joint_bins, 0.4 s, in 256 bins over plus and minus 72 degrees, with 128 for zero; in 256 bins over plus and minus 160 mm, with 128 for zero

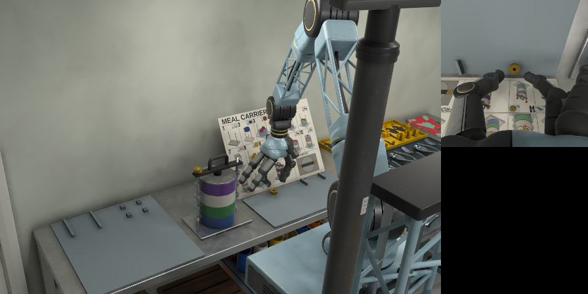R joints 27 42 4 105 -5 33 -107, 654 -264 73, -1 0 -100, 6 100 0, 40, tips 0 -33 176, 30 125 157, 0 30 178, -30 124 157. Torso joints 554. Base. Camera -506 774 972, 74 -50 -45, -56 -83 2

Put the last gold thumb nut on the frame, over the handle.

128 128 128 128 128 127 128 66 128 128 128 128 128 128 128 128 128 128 128 128 128 128 128 128
